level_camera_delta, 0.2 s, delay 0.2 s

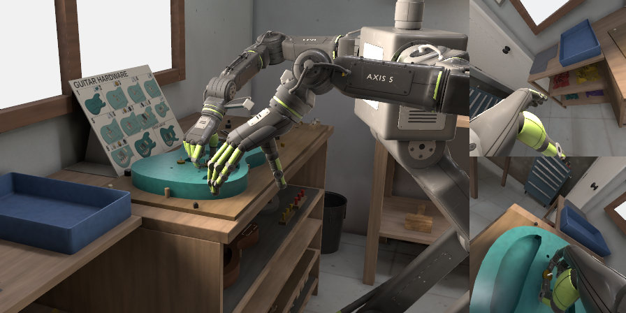R -76 444 1349, 1 100 0, -55 1 -84, 8, tips 18 31 106, 18 62 108, 7 45 63, -10 42 56, -22 41 51. L 28 311 861, 0 100 0, 99 0 14, 96, tips 15 12 123, 21 -106 124, 4 -106 125, -13 -107 122, -28 -104 102. Base. Camera 496, 0 29 96, 100 -1 0

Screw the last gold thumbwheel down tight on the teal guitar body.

R499500499499563501492t501508497i501491496m500500500r500501499l500500500 L500500500500500500500 B500500500
